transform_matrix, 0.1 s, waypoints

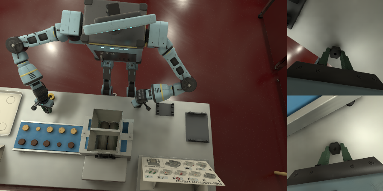R 403 -466 25, 25 -5 -97, -21 -98 0, 34. L 308 178 25, -7 -4 -100, 53 -85 0, 34. Base. Camera 887 139 1506, -41 4 -91, -6 100 7
right matrix: 0.947 -0.207 0.247 0.403 -0.201 -0.978 -0.049 -0.466 0.251 -0.004 -0.968 0.025; gripper: 0.034
left matrix: 0.848 0.526 -0.066 0.308 0.524 -0.851 -0.043 0.178 -0.079 0.002 -0.997 0.025; gripper: 0.034
base: 0.000 0.000 0.000

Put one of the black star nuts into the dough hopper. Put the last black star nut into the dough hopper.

right matrix: 0.962 -0.106 0.251 0.405 -0.104 -0.994 -0.023 -0.461 0.252 -0.004 -0.968 0.057; gripper: 0.000
left matrix: 0.852 0.520 -0.058 0.318 0.518 -0.854 -0.049 0.180 -0.076 0.012 -0.997 0.062; gripper: 0.000
